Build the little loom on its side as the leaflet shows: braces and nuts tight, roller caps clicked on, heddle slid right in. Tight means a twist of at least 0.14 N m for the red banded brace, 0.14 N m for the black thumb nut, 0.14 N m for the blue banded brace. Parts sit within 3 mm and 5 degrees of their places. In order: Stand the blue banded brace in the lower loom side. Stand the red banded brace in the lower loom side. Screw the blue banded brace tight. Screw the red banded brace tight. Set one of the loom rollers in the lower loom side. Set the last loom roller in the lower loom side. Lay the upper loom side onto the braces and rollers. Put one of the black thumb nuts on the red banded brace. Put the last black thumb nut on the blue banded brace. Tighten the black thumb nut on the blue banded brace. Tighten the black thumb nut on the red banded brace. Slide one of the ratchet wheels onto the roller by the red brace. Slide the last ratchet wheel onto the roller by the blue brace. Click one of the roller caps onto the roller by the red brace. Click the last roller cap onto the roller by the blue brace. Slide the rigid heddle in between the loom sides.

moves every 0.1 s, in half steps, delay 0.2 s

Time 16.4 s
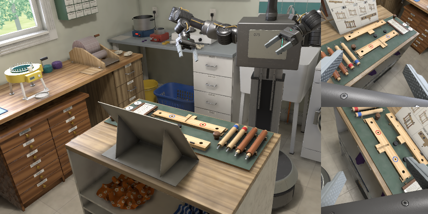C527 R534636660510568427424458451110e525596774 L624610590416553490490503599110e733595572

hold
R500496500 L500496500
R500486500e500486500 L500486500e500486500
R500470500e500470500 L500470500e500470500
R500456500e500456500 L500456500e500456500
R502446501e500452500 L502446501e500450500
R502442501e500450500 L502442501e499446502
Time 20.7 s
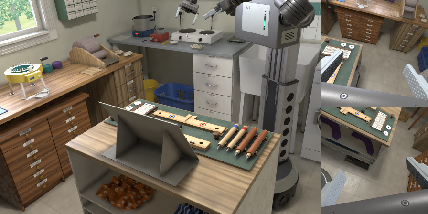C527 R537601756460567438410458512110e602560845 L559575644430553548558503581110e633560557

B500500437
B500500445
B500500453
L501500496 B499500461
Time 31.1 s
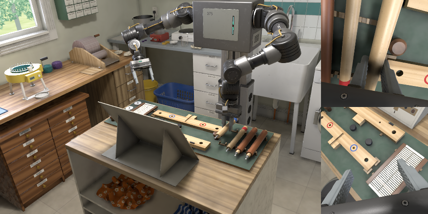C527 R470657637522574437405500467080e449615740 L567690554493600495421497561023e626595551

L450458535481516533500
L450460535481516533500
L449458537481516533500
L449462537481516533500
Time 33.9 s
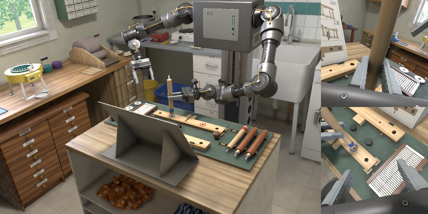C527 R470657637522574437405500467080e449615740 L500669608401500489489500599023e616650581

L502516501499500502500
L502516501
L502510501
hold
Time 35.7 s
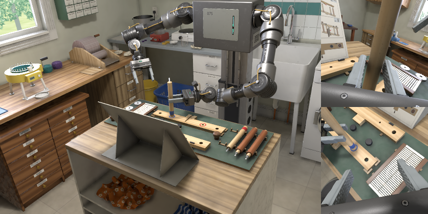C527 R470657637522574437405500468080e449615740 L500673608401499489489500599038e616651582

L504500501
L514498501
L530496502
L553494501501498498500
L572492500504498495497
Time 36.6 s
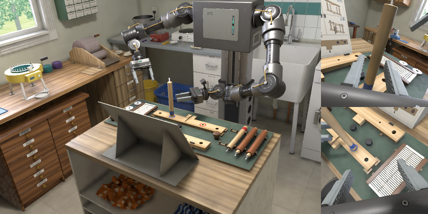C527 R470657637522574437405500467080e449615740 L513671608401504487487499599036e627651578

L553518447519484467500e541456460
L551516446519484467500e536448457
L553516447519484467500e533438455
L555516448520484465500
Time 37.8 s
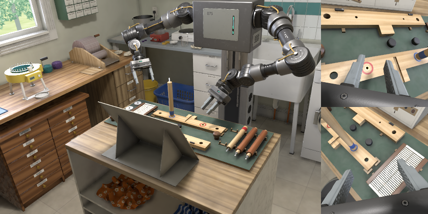C527 R470657637522574437405500468080e449615740 L546680579431568475451482586036e642610553

L561514450521484461500e480438490
L562514451520484462500e481444496
L561514453521484464500
L560512455521484464500
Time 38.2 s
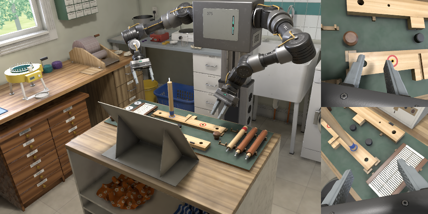C527 R470657637522574437405500468080e449615740 L558682569452585479438484577036e639596550

L560512455521484464500
L557510455520484465500
L557510455520484465500
L554508460518486468500
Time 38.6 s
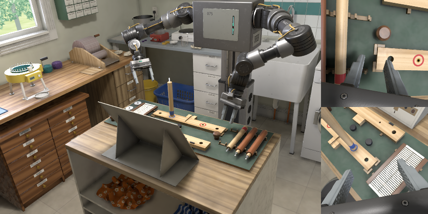C527 R470657637522574437405500468080e449615740 L570685560475596487427490568036e638588549

L542506469513488475500
L527502480510492483500
L513500489
hold
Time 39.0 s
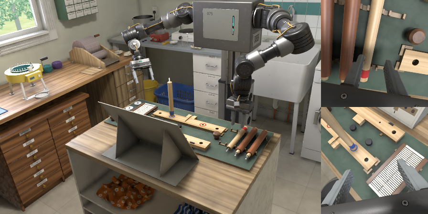C527 R470657637522574437405500468080e449615740 L580686552496600498420498560036e636586549

hold
hold
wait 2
L500502500
hold
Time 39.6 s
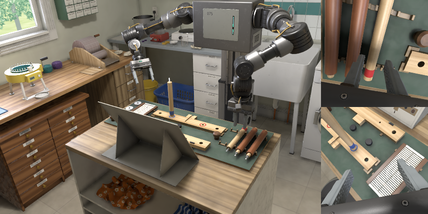C527 R470657637522574437405500468080e449615740 L582686550499600500419500559036e635586550

L502502501
hold
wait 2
L498508496
L496516492
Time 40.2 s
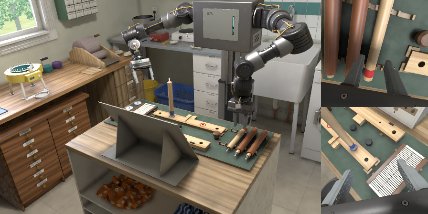C527 R470657637522574437405500468080e449615740 L582687551499600500419500559036e635586550

L491530486
L487542483
L487548483500500497500e469528505
L489548485e471524506
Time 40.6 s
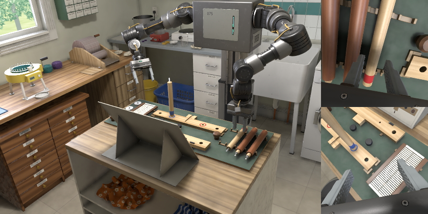C527 R470657637522574437405500468080e449615740 L581691549499600500419500559036e633588550

L491544489
L496540492
L500526497
hold
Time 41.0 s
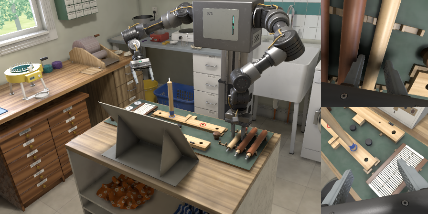C527 R470657637522574437405500467080e449615740 L579700546501600500419501558036e628594551

hold
hold
hold
L500500500500500500464
L500500500
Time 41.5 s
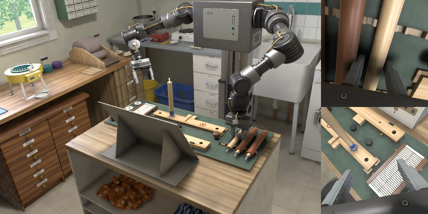C527 R470657637522574437405500468080e449615740 L579702546501600500419501558036e627596551

hold
hold
hold
hold
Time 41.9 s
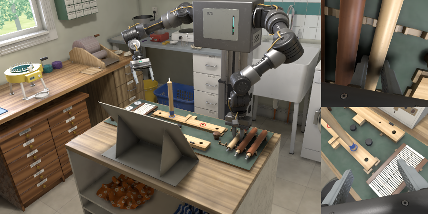C527 R470657637522574437405500468080e449615740 L579702545501600500419501558023e627596551

R504496498502500501472 L500494500
R511490491506502502500 L500482500
R525480479515502503500e485486432 L497466500499500502500
R543466464525504506500e476462384 L496448502499502504500
R553456454531506508500e475432351 L493442503496504509500
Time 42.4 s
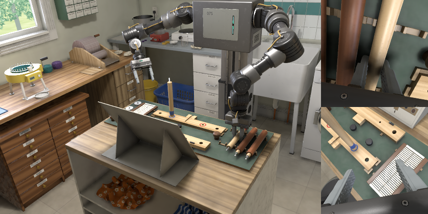C527 R472656636521576439405500468067e448615738 L579700546501600500419501559023e627595551

R559450449536508509500e483402332 L491446506494508515500
R562450449539510511500e497372330 L486456509489512522500
R561450450539510511500e516346334 L481462513487514528500
R560454452539510511500e540346346 L477464515485516531500
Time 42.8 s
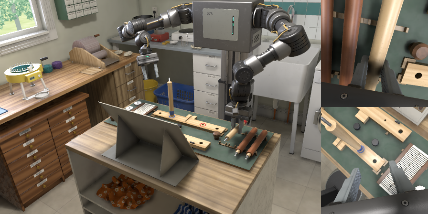C527 R482648627515588455404502472052e444604713 L577690547493600496421497562023e632589550

R561462450539508511500e562362352 L475464517484518533500
R562474451539508511500e583384358 L473464517484518533500
R562486451537508510500e597402370 L473466517485516534500
R553494457531508508500e591432395 L473466517485516534500
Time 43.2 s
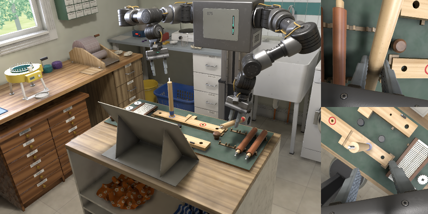C527 R494640617506598479402502479052e451576682 L572683549472595488430489571023e644587549

R538500468523506506500e574454425 L474464518484518533500
R523502482512502504500e546476457 L473464520484518533500
R508502496504500501500 L471468523484516533500
L468472527484516533500
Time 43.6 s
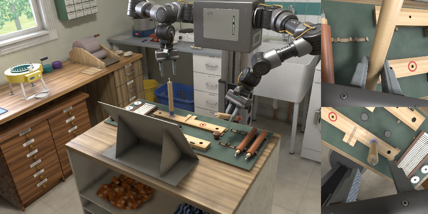C527 R504639609500600499401500484052e468561660 L567676552450585482442483580023e655589550

L467478528484518533500
R498500499 L466484530484518535500
L465488531484516535500
L465492534485516534500
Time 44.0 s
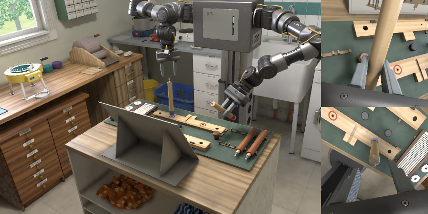C527 R504639609500600500401500484052e471560658 L561671558431570481456481588023e664595553

L463492537484518533500
L463492537483518534500e499558514
L462492539483518534500
L465494539485516534500
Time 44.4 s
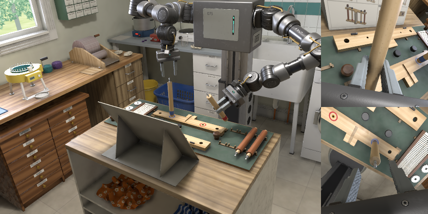C527 R504639609500600500401500484052e471560658 L554669564416551483470482594023e668606556

L466492537485516534500
L466492537483516534500
L466492537483518534500
L466494540484518533500
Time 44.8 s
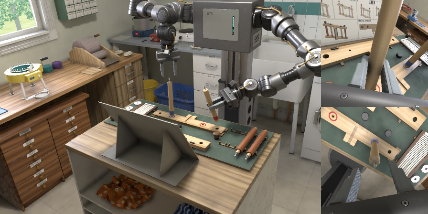C527 R504639609500600500401500484052e471560658 L547668571405529489485488598023e666617559

L467494538485516531500
L474502533487512528500
L482514522492510519500
L491520513495506511500
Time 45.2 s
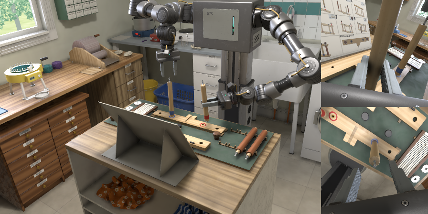C527 R504639609500600500401500484052e471560658 L540667578400507498498497600023e661628562

hold
hold
hold
hold
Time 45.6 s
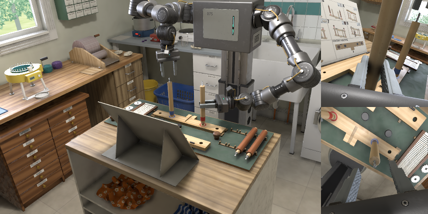C527 R504639609500600500401500484052e471560658 L538669581400500501501500600023e657634565

L502506501
L502512501e493500500
L499516502e490504503
L499516502
hold
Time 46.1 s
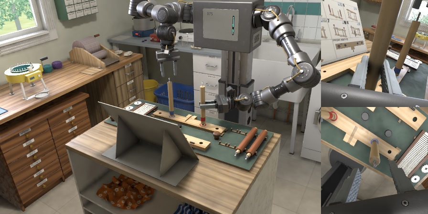C527 R504639609500600500401500484052e471560658 L539671581400500501501500600023e657634565

hold
hold
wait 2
L500502500501500498500
L500504500501500498516
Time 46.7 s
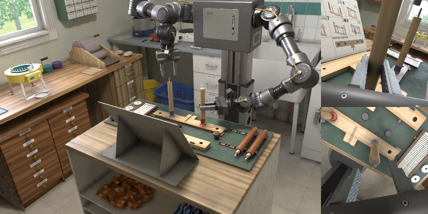C527 R504639609500600500401500484052e471560658 L539673581400500501501500600023e656635565

hold
hold
hold
hold
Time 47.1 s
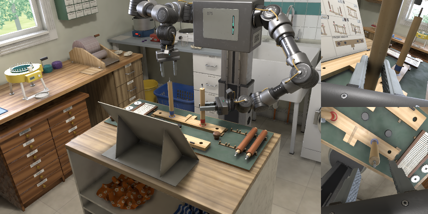C527 R504639609500600500401500484052e471560658 L538673581400501501501500600032e655635565

L500500500
L503500500
L513498499
L524494500
L546490501
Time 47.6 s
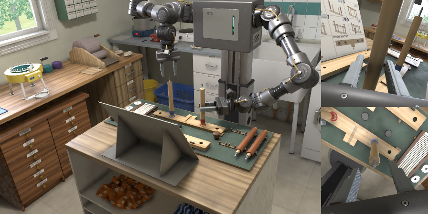C527 R504639609500600500401500484052e471560658 L539673581400501501501500600039e656635565

L562484500502498497513
L558478498504494491500
L544472497507492483500
L520468497510490475500
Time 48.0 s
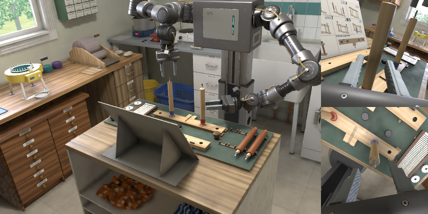C527 R504639609500600500401500484052e471560658 L548671581400502500500499600039e663632565

R499500502 L505464496514488471500
L497462498515486469500
L498464499515484466500e496440472
L500464500515484466500
